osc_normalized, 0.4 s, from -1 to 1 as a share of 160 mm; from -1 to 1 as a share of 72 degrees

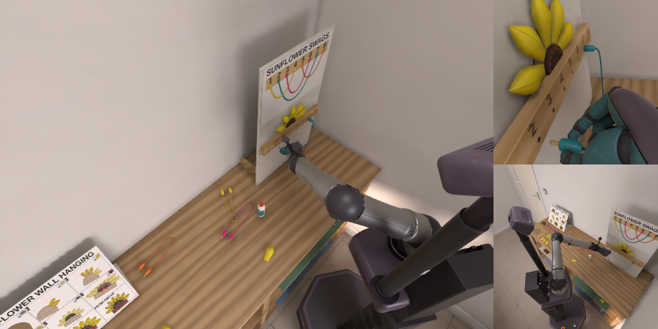R 606 289 1076, 60 38 -70, 54 -84 0, 3, tips 15 33 124, 16 60 126, 6 43 68, -10 41 61, -22 41 55. Base. Camera -227 632 2096, 60 -12 -79, -20 -98 -1

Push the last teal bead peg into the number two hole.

[0.069, 0.042, -0.002, -0.001, 0.001, -0.007, 1.00, 0.000, 0.000, 0.000, 0.000, 0.000, 0.000, 0.000, 0.000, 0.000, 0.000, 0.000, 0.000, 0.000, 0.000, 0.000, 0.000, 0.000, 0.000]
